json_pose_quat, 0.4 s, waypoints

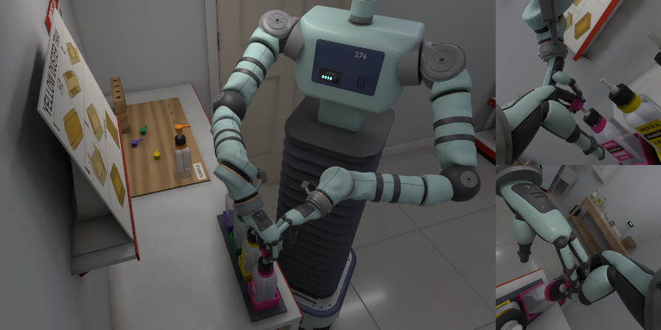R 584 12 204, 3 1 -100, 38 92 2, 15, tips 13 23 104, 17 51 106, 3 49 106. L 538 24 189, 54 -19 -82, -76 32 -57, 81, tips 13 11 103, 18 -93 103, 3 -95 104. Base. Camera 1042 192 879, -68 -34 -65, -46 89 1
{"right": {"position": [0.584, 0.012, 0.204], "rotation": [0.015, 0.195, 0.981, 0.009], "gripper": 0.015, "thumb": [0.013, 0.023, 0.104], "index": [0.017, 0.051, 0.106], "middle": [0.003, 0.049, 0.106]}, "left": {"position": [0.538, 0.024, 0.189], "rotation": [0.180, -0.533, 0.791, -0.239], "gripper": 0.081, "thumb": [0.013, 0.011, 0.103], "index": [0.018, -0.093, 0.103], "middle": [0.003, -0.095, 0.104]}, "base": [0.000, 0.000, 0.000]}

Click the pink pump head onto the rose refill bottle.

{"right": {"position": [0.585, 0.013, 0.200], "rotation": [0.014, 0.195, 0.981, 0.009], "gripper": 0.001, "thumb": [0.014, 0.034, 0.101], "index": [0.017, 0.044, 0.103], "middle": [0.003, 0.046, 0.104]}, "left": {"position": [0.538, 0.025, 0.175], "rotation": [0.173, -0.536, 0.794, -0.228], "gripper": 0.077, "thumb": [0.013, 0.010, 0.103], "index": [0.018, -0.082, 0.107], "middle": [0.004, -0.081, 0.107]}}
